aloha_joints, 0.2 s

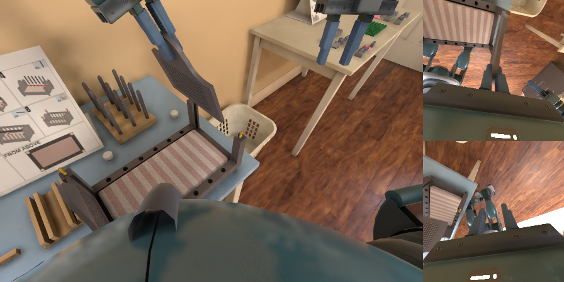R joints 116 60 -99 93 -65 112 -128, 409 -327 300, -24 6 -97, -25 -97 0, 35. L joints 122 23 -98 92 -48 75 -84, 415 -17 349, -7 -39 -92, 49 -81 31, 8. Torso joints 322. Base. Head -12 52. Camera 103 -16 503, 60 -13 -79, -21 -98 0
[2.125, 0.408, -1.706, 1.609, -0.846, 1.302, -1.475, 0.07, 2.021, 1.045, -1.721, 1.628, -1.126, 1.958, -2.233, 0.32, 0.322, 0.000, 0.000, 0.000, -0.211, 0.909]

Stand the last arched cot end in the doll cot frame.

[2.089, 0.327, -1.716, 1.571, -0.876, 1.227, -1.461, 0.00, 2.021, 1.045, -1.721, 1.629, -1.125, 1.958, -2.231, 0.32, 0.322, 0.000, 0.000, 0.000, -0.211, 0.908]
